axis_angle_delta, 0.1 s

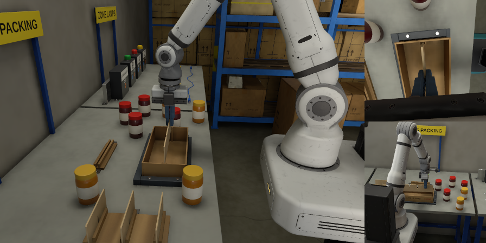R 474 -108 110, 0 -4 -100, -99 -11 0, 2. Base. Camera 313 702 479, 13 -90 -41, -99 -16 2

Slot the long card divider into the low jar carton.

position: 0.0 -0.1 -1.0; rotation: 0.85 -0.52 0.00 0.5; gripper: 0.0
base: 0.0 0.0 0.0
